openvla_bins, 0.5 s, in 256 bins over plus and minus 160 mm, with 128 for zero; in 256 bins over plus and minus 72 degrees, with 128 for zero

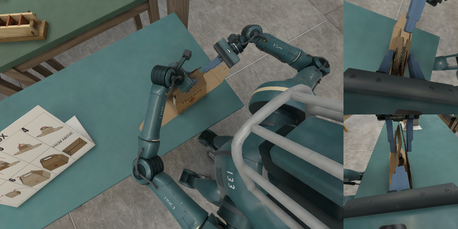R 146 -189 731, -76 58 30, -60 -80 2, 0. L 79 -150 717, 51 -15 85, 61 76 -23, 35. Base. Camera 833, -4 -26 -96

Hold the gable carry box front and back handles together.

128 128 128 128 128 128 0 139 122 129 128 129 128 81 128 128 128
